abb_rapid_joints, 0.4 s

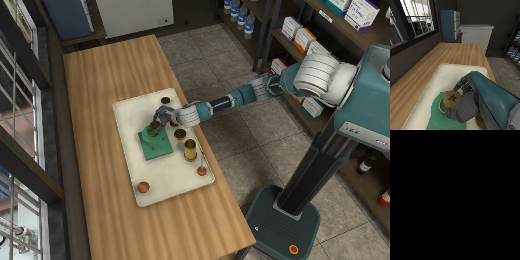R joints -33 27 44 98 -8 -69 124, 186 -690 921, 41 -44 -80, -71 -70 2, 30, tips 15 15 125, 15 74 125, 6 45 62, -10 42 56, -22 42 51. Torso joints 845. Base. Camera 713 -160 1861, -50 -31 -81, -52 85 -1
MoveAbsJ [-32.6,26.8,44.2,98.2,-8.2,-69.3,124.4], vmax, fine, tool0;
g_MoveTo 29.6;
Set_thumb [15.1,14.9,124.5];
Set_index [15.4,74.2,125.3];
Set_middle [6.0,45.0,62.3];
Set_ring [-10.5,42.4,55.7];
Set_little [-22.1,41.8,50.8];
Set_torso [844.8];
Set_base [0.0,0.0,0.0];

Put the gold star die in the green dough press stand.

MoveAbsJ [-31.6,26.5,43.4,97.0,-8.8,-68.4,124.8], vmax, fine, tool0;
g_MoveTo 14.1;
Set_thumb [16.3,27.0,123.3];
Set_index [16.7,62.6,123.4];
Set_middle [6.0,45.0,62.2];
Set_ring [-10.7,42.6,55.6];
Set_little [-21.4,41.0,51.3];
